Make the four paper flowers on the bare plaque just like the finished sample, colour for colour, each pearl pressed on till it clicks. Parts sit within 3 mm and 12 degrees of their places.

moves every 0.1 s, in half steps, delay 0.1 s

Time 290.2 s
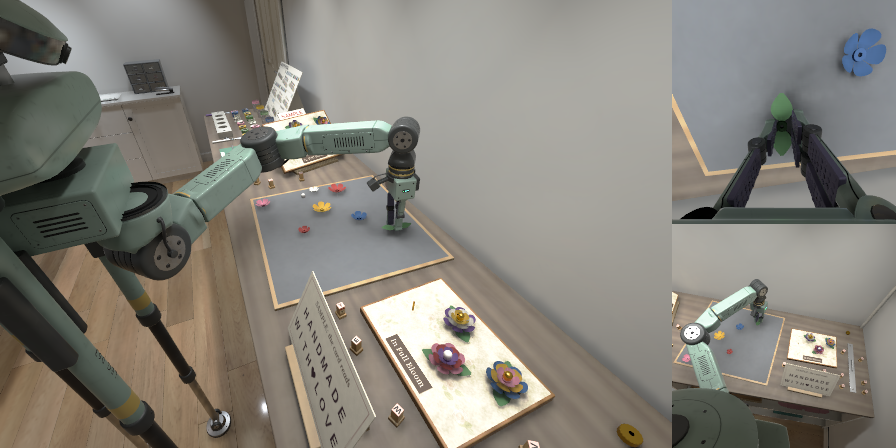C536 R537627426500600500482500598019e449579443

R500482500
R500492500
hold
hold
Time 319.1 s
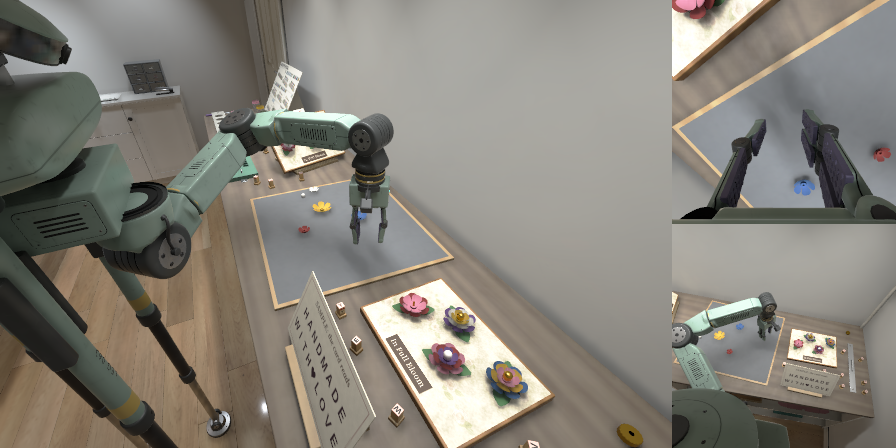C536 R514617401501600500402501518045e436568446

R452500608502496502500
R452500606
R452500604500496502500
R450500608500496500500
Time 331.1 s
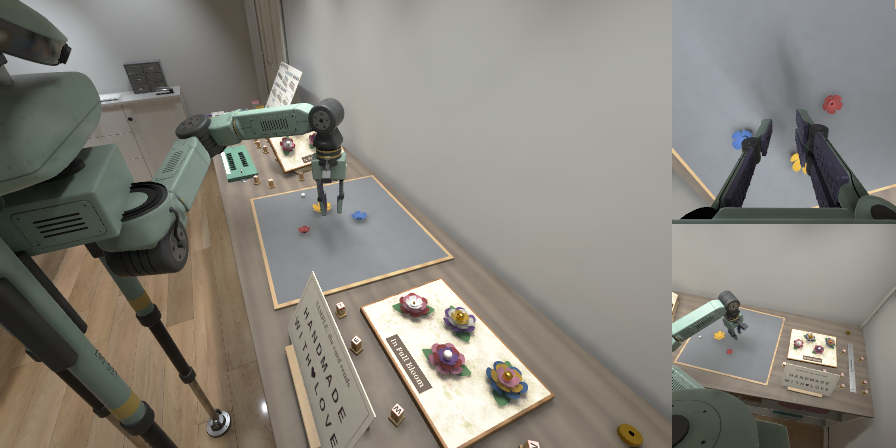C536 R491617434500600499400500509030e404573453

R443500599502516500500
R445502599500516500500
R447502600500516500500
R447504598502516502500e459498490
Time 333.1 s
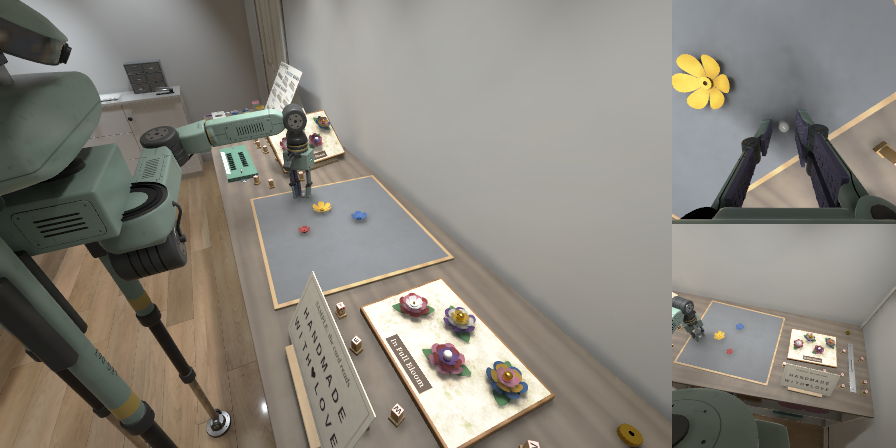C536 R467631477500600500406500534030e381579450

hold
R500500500500500500470
hold
hold
hold
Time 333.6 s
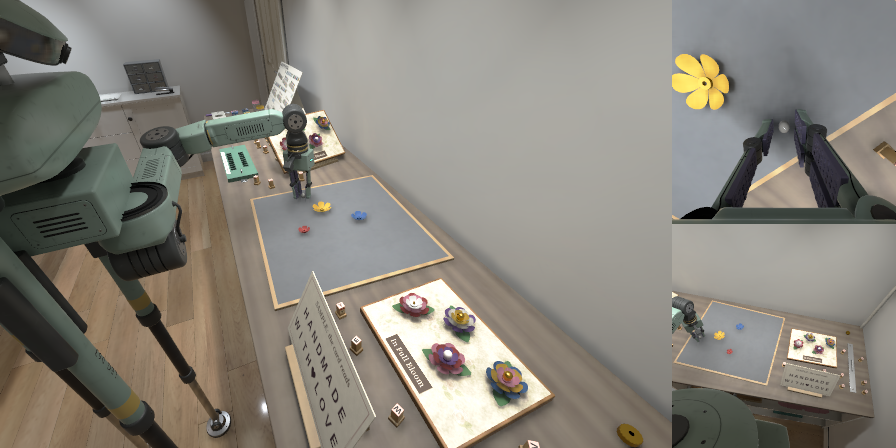C536 R467631477500600500406500534024e381579450

hold
hold
hold
hold
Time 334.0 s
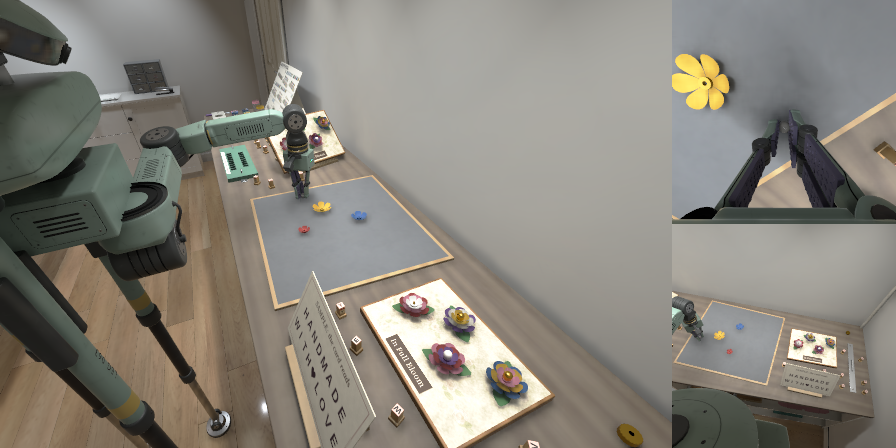C536 R467631477500600500406500534012e381579450

R500498500
R500490500
R500480500
R500470500
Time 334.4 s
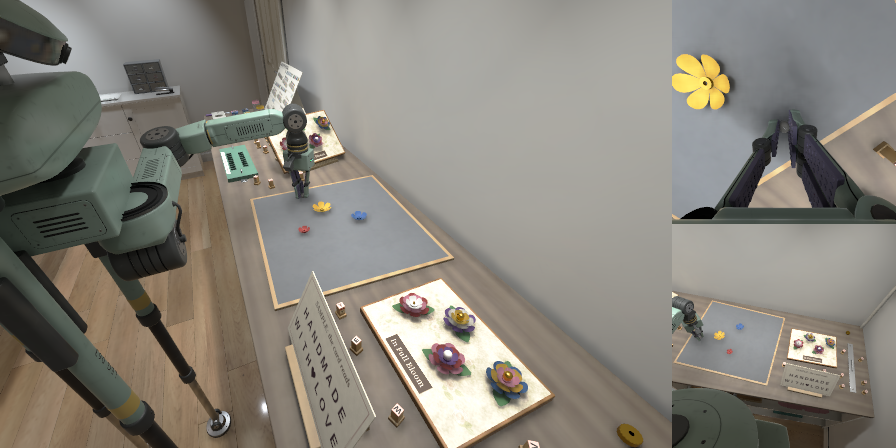C536 R467631477500600500406500534011e381579450

R500466500
R500468500
R500476500
R500488500
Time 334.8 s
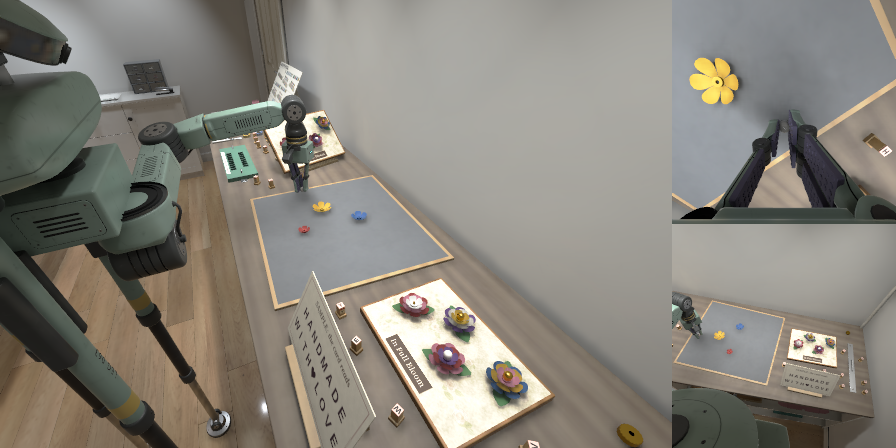C536 R467624477500600500406500534011e381575449

hold
hold
hold
R505496490
R512492479
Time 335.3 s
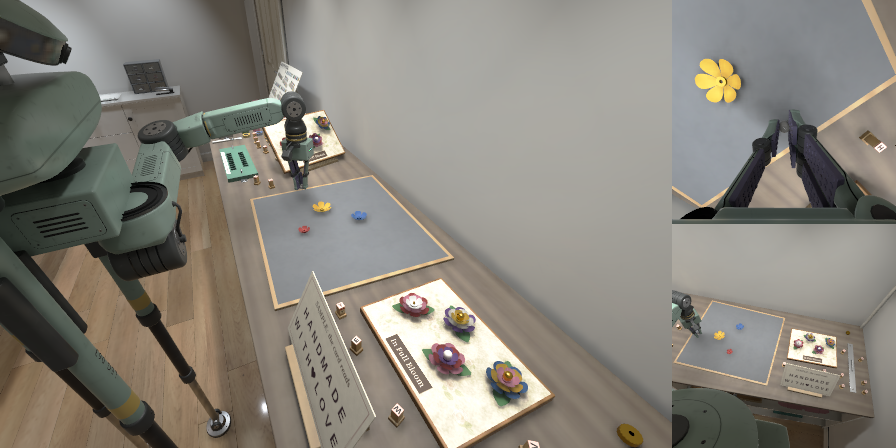C536 R467623477500600500406500534011e382575449

R524484456
R536478437
R548474416
R555476405
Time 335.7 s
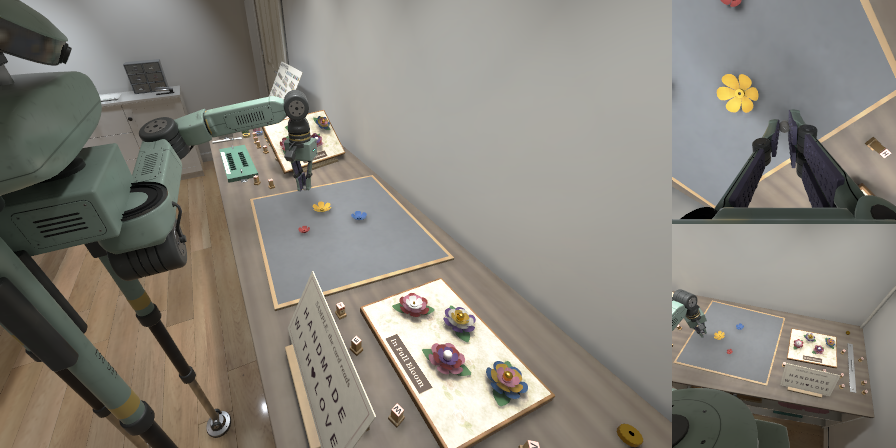C536 R471620469500600500406500534011e384572449

R560482397
R560490397
R560496395
R558498395
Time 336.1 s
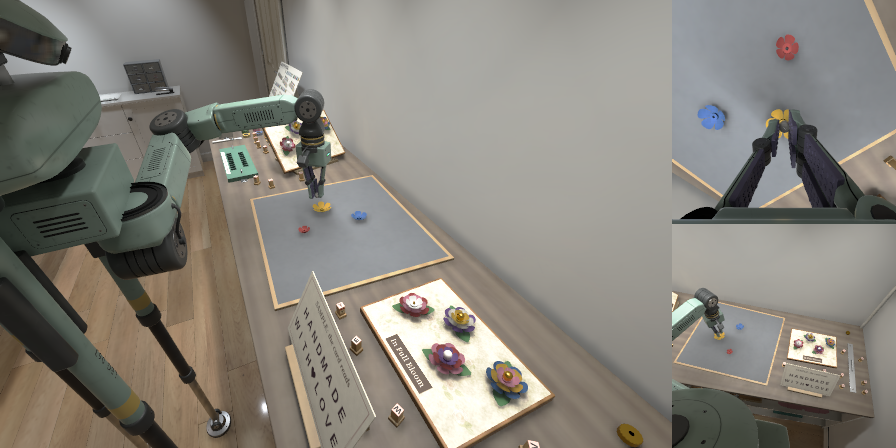C536 R483616449500600501406500534011e393568450

R558500397
R560500395
R560500397
R560500395e584478486
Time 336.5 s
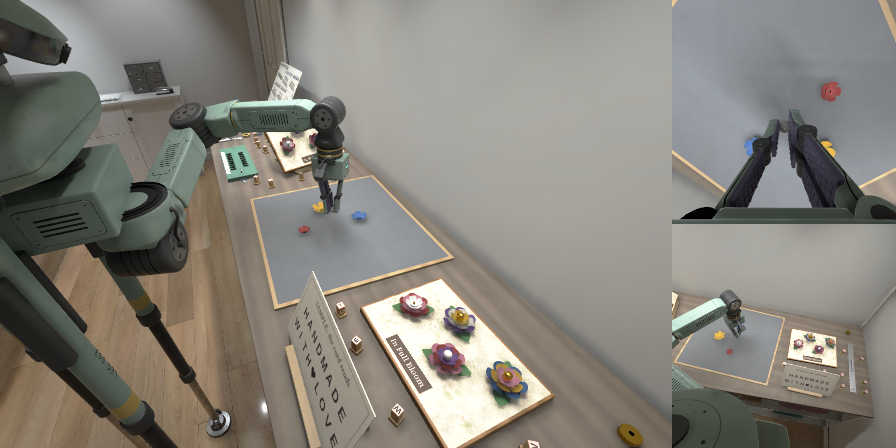C536 R495616428500600500406500534011e408565450

R557500399e586484482
R558500397e596510485
R558500397e598518481
R558500397
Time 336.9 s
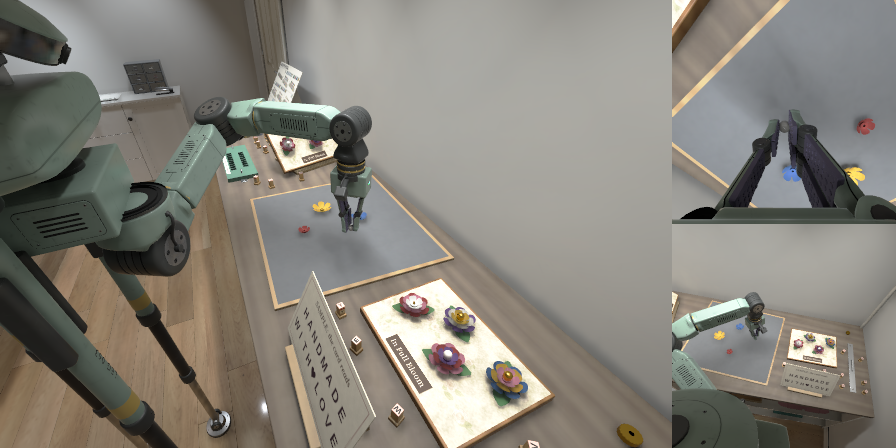C536 R507616406500600500406500534011e426562447

R557500399
R558498397
R558500397
R558500397
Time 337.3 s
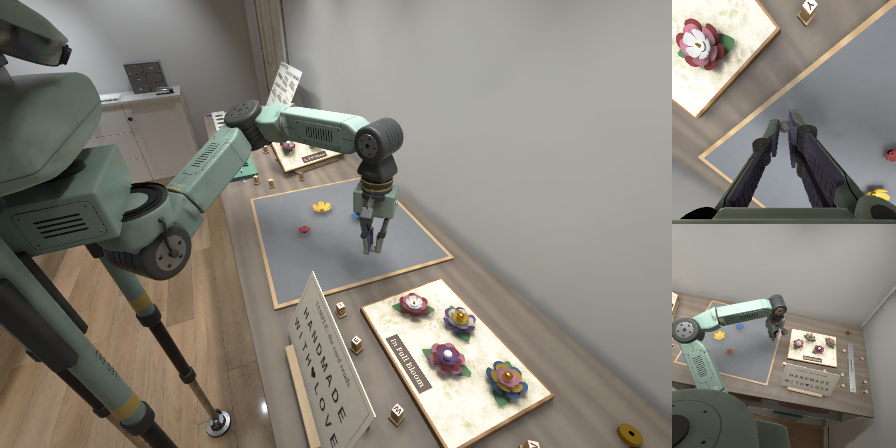C536 R519616385500600500406500534011e447562439

R557500399
R553502408
R543508424
R536512439
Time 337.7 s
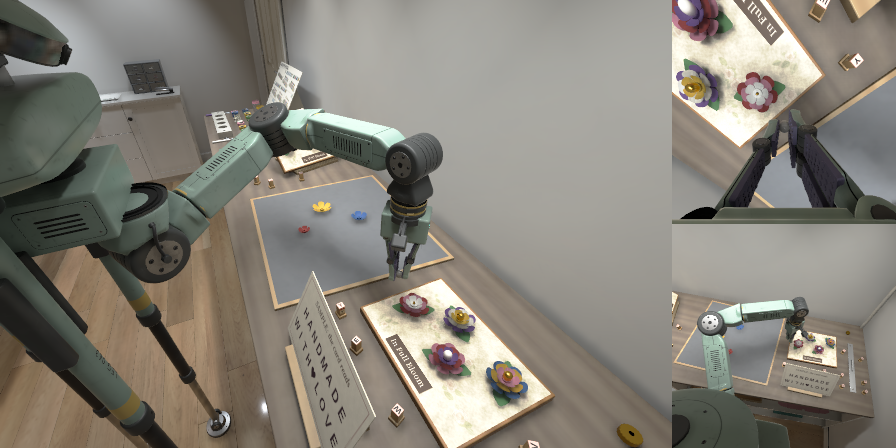C536 R530616365499600500406499534011e464561426

R521516464
R512516481
hold
hold
